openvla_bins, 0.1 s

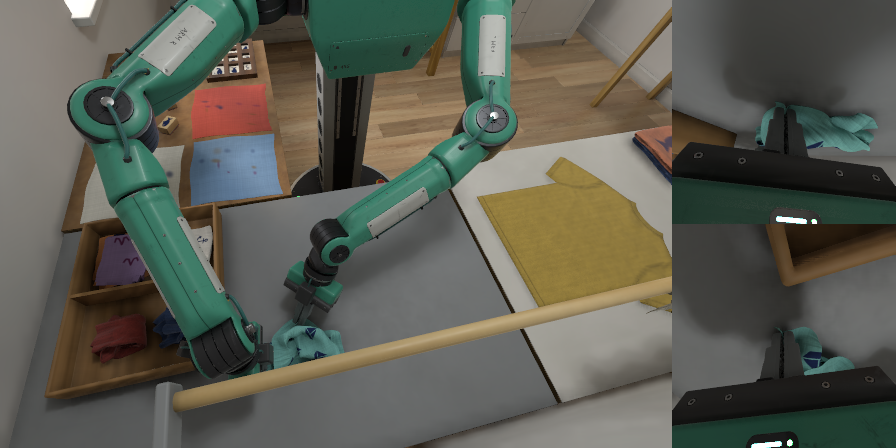R -154 288 645, 7 52 85, -12 -85 52, 2. L -80 209 694, -34 84 42, 85 47 -24, 2. Base. Camera 719, 3 -52 -85

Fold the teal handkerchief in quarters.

127 127 126 128 128 128 10 129 126 126 128 128 128 6 128 128 128
